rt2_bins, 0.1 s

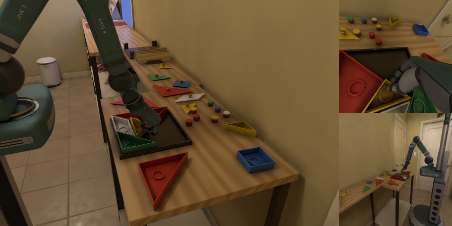R 452 36 33, -4 46 -89, 71 -61 -35, 0, tips 14 30 126, 20 43 119, 4 44 116. Base. Camera 266 -731 532, 29 83 -48, 94 -34 -1

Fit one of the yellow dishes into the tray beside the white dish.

0 128 128 126 128 128 128 255 128 128 128 128 128 128 128 128 128 128 128 128
